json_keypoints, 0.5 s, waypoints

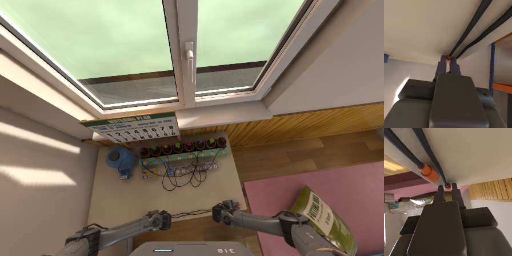R 91 -300 21, 9 -73 -68, 99 13 0, 20. L 16 301 21, -9 73 -68, -99 -13 0, 12. Base. Head 0 66. Camera 219 0 1016, 41 0 -91, 0 -100 0
{"right": {"points": [79.1, -212.6, 102.5, 70.5, -302.5, 21.1, 110.6, -297.2, 21.0]}, "left": {"points": [27.1, 213.5, 102.9, -0.2, 298.5, 21.1, 31.9, 302.7, 21.1]}, "base": [0.0, 0.0, 0.000], "head": [0.000, 1.154]}

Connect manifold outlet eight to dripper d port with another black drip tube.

{"right": {"points": [79.1, -214.3, 105.3, 80.3, -301.8, 22.6, 100.6, -299.2, 22.7]}, "left": {"points": [26.7, 213.1, 104.7, 5.9, 298.3, 22.2, 25.7, 300.9, 22.3]}, "base": [0.1, 0.1, 0.000]}
